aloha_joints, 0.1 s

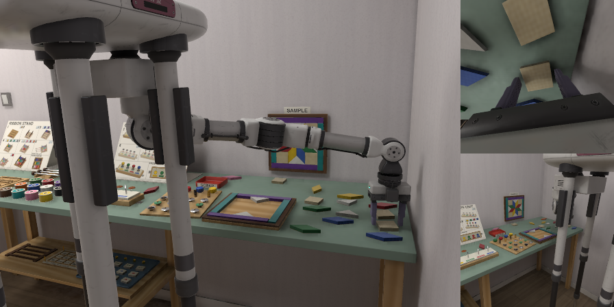R joints 44 83 97 37 88 81 86, 561 -616 21, -1 1 -100, 23 -97 -1, 66. Torso joints 668. Base. Camera -584 -583 479, 90 38 -21, 38 -93 -4
[0.768, 1.453, 1.688, 0.641, 1.542, 1.421, 1.500, 0.60, 0.668, 0.000, 0.000, 0.000]

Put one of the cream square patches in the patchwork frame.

[0.768, 1.453, 1.688, 0.641, 1.542, 1.421, 1.500, 0.47, 0.668, 0.000, 0.000, 0.000]
